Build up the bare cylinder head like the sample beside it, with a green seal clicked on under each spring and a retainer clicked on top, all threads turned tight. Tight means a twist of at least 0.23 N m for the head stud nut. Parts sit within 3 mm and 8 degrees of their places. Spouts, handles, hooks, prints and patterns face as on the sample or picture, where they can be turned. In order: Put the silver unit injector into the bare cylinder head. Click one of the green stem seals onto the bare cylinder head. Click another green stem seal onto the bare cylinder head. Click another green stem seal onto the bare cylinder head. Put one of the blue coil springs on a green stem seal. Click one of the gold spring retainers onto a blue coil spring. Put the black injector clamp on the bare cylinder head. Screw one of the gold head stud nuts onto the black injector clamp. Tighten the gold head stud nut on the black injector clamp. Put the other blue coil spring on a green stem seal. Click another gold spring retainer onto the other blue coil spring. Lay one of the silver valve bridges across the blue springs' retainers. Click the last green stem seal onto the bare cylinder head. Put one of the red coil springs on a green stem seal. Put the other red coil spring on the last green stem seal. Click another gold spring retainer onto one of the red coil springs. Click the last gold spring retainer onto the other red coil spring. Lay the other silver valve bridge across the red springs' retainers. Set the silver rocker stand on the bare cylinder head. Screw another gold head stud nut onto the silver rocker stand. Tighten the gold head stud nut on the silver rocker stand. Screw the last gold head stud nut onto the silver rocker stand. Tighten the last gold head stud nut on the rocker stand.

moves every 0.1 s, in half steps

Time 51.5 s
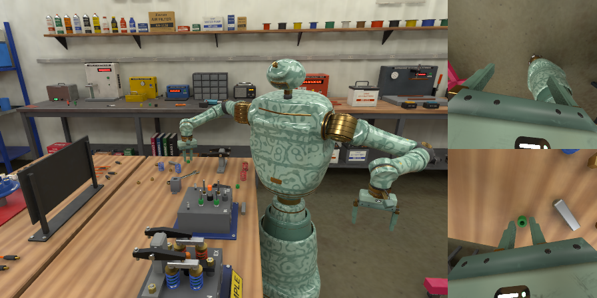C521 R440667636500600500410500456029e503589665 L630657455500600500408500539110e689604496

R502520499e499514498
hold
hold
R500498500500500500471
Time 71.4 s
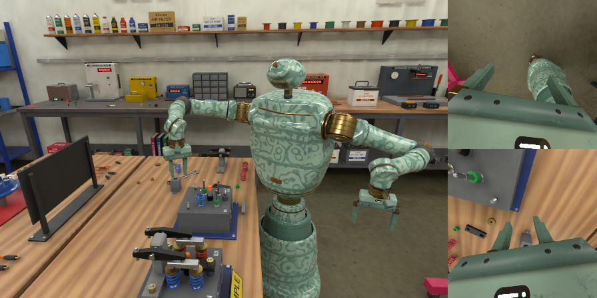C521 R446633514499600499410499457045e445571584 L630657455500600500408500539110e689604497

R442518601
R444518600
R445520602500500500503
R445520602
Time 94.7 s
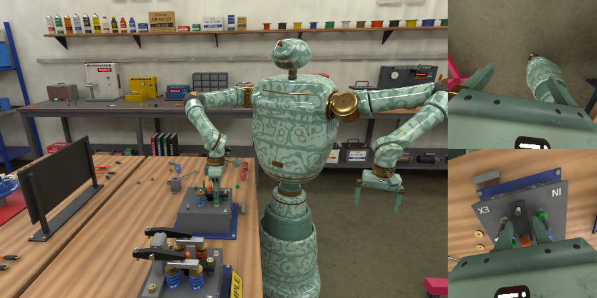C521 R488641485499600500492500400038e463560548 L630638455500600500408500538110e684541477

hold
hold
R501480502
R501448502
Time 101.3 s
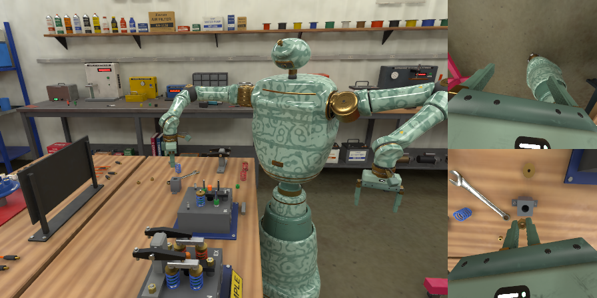C521 R435638549500600501521501402016e452560618 L630638455500600500408500538110e684541477

R557464409500480500500
R558466411499480498500
R562466410499482498500
R563468412500482500500
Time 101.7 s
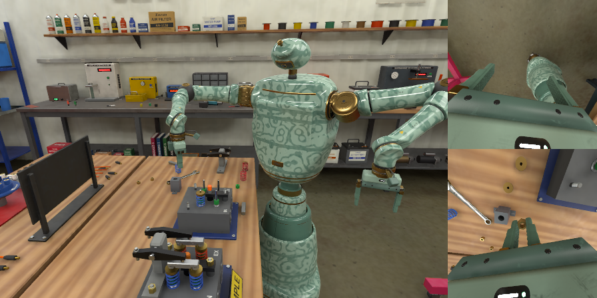C521 R447631530500600501534501406016e449557603 L630638455500600500408500538110e684541477

R564470414500482500500
R567474414499482498500
R570478415499482498500
R574480417499480498500
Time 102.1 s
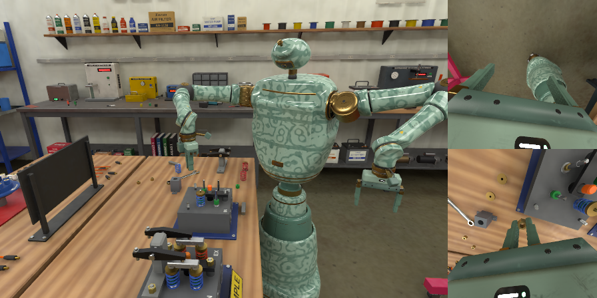C521 R461626512500600501546501411016e449554584 L630638455500600500408500538110e684541477

R578484420499480498500
R579490422498482501500
R582496424498482501500
R584502427499482498500
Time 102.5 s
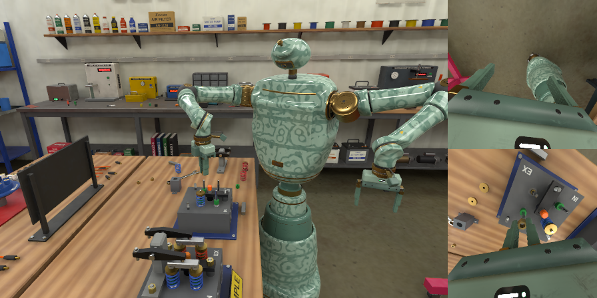C521 R478624496500600501558501418016e454553565 L630638455500600500408500538110e684541477

R587510435499482498500
R587518442499484498500
R573522458
R554522474
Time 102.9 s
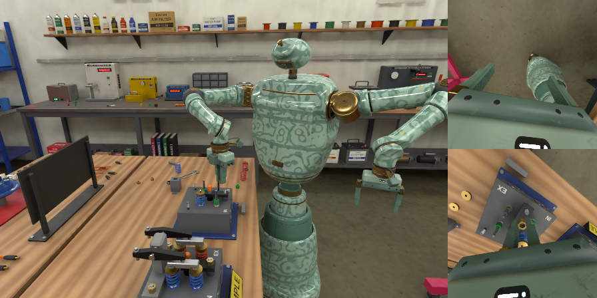C521 R493627486500600501565501424016e463556549 L630638455500600500408500538110e684541477

R529518489498500501500
R509516499
R500510500
R498506501
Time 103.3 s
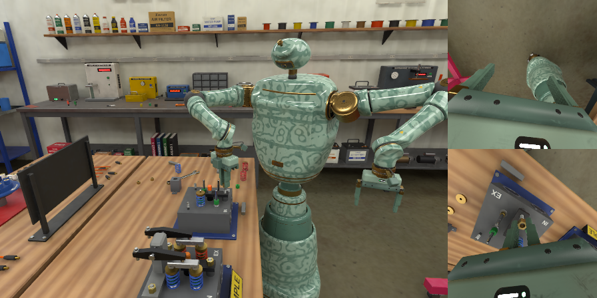C521 R496631484500600500565500424016e464558547 L630638455500600500408500538110e684541477

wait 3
R500498500
hold
R501502502
R499506503498500501500
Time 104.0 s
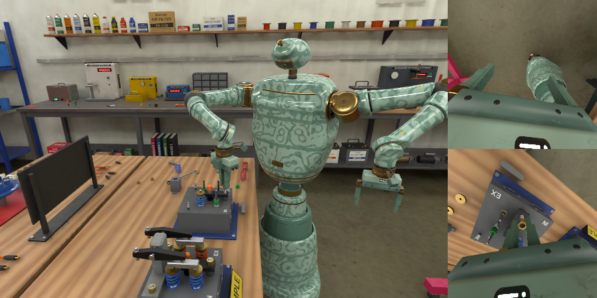C521 R496631484500600500565500424016e464558547 L630638455500600500408500538110e684541477

R499508503
R499508503
R501510502
R501510502
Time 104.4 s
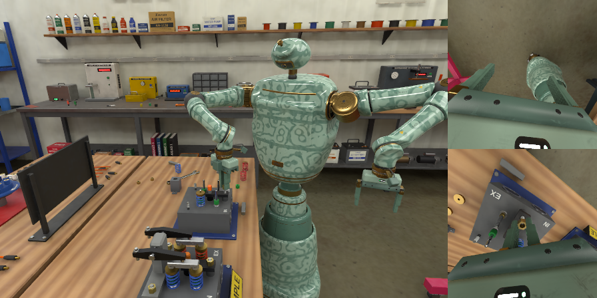C521 R496634484499600500565500424016e464559547 L630638455500600500408500538110e684541477

R500512500
R500514500
R500512500
R500508500
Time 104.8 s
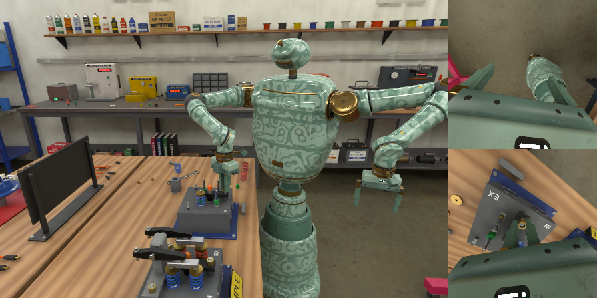C521 R496636484499600500565500424016e464561547 L630638455500600500408500538110e684541477

hold
hold
hold
R498498501500544500504
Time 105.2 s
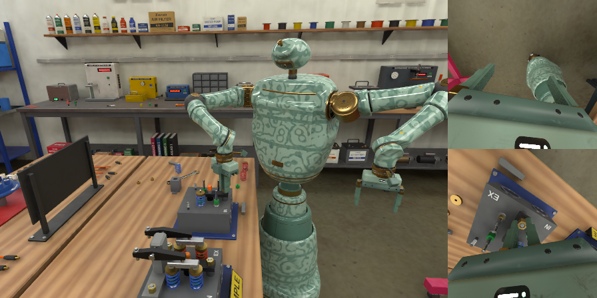C521 R496637484499600500563500422016e464561546 L630638455500600500408500538110e684541477

R498498501500590500500
R498498501500610500500
R498498501500612500500e498526504
R498498501499612498500
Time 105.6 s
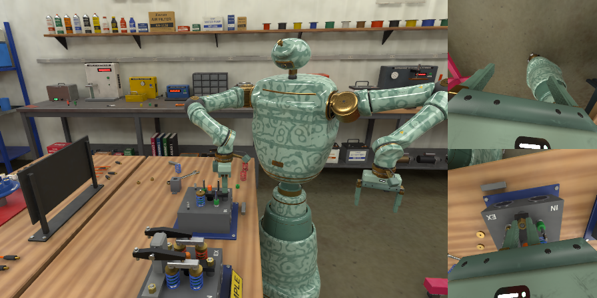C521 R496637484499600500490500400016e464565547 L630638455500600500408500538110e684541477

R498498501499612498500
R498498501500612500500
R498498501500612500500
R498498501499612498500
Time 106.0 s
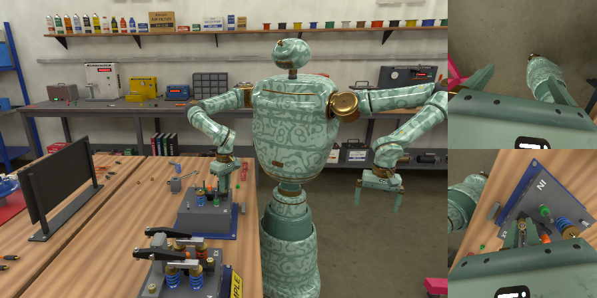C521 R497637484499600500422499438016e464569548 L630638455500600500408500538110e684541477

R497498502499612498500
R497498502500612500500
R497500502502612499500e503530505
R497500502502612499500
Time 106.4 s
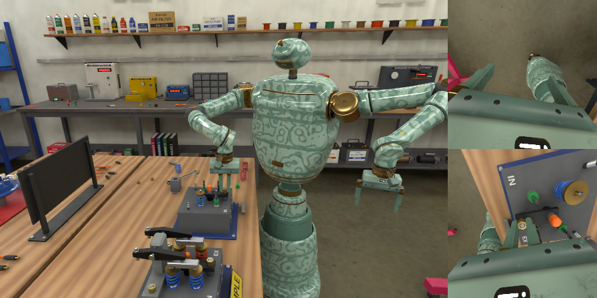C521 R497637484499600500400499503016e464575549 L630638455500600500408500538110e684541477

R497500502500612500500
R497500502500612500500
R497500502500612500500
R495500503500612500500
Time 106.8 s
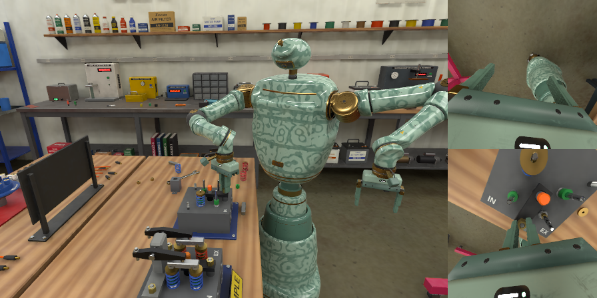C521 R497637484499600500441500581016e465580550 L630638455500600500408500538110e684541477

R495500503500614500500
R495500503500612500500e501510502
R495500503499612498500e498498501
R495500503500612500500e498496501
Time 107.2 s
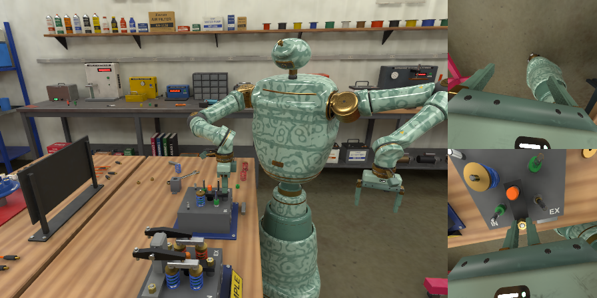C521 R497637484500600499517501598016e466583550 L630638455500600500408500538110e684541477

R495500503502612499500e500500500
R495500503502612499500e500500500
R495500503502612499500e500500500
R495500503500612500500
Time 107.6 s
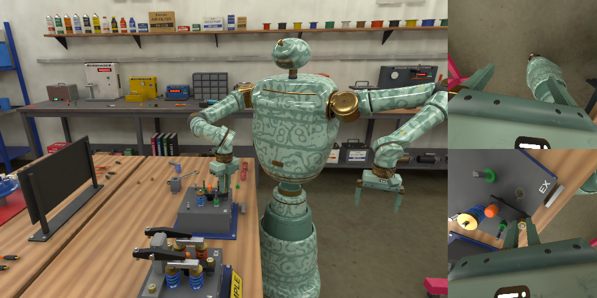C521 R497637484500600500583501556016e466583550 L630638455500600500408500538110e684541477

R495500503500608500500
R495500503502594499500
R495500503502574499510
R495500503500544500508
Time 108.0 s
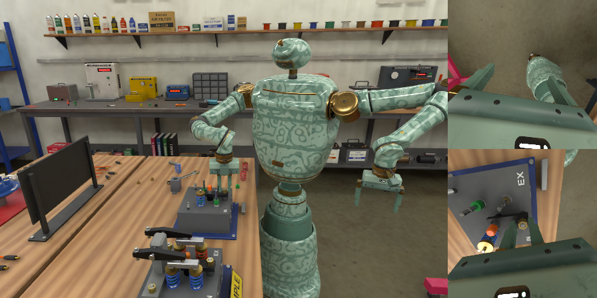C521 R496637484499600500600501497026e467588551 L630638455500600500408500538110e684541477

hold
hold
hold
hold
